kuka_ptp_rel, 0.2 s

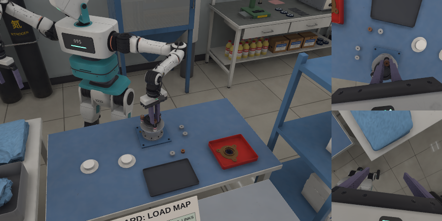R joints -26 130 23 115 -60 68 -144, 395 -321 226, 0 0 -100, 0 -100 0, 128. L joints 95 98 -94 106 90 -91 -114, 327 528 156, 0 0 -100, 85 -53 0, 20. Torso joints 388. Base. Camera 1271 948 1068, -72 -27 -63, -35 94 0

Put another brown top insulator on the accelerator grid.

L: PTP_REL {A1 -0.12, A2 0.04, A3 -0.12, A4 -0.08, A5 -0.06, A6 0.23, A7 -0.12}
L: GRIP(0.0)
